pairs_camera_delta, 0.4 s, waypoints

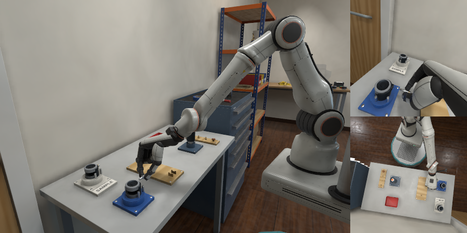R -119 227 793, -26 96 1, -82 -23 53, 0, tips 23 54 175, 23 80 177, 10 64 89, -14 61 80, -31 60 72. Base. Camera 1282, -1 -96 -28

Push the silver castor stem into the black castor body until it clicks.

position x=-12 y=+7 z=-13 rotation rx=-0.6 ry=+0.1 rz=-0.3 thumb thumb_x=+1 thumb_y=+10 thumb_z=-3 index index_x=+2 index_y=-11 index_z=-3 middle middle_x=-1 middle_y=+0 middle_z=-1 ring ring_x=-1 ring_y=+0 ring_z=+0 little little_x=+1 little_y=-1 little_z=+1 | base forward=+0 left=+0 turn_left=+0.0
